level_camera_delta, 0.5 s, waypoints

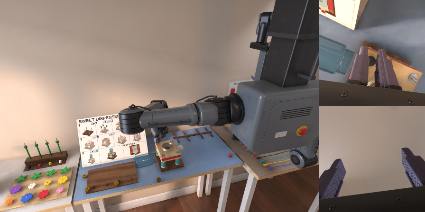R 598 432 1229, -27 -30 91, -87 49 -9, 94. L -29 709 947, -17 94 30, 86 -1 51, 16. Base. Camera 845, -1 44 90, 100 2 0

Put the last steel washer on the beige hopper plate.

R500500500 L500509500500500500498 B500500500
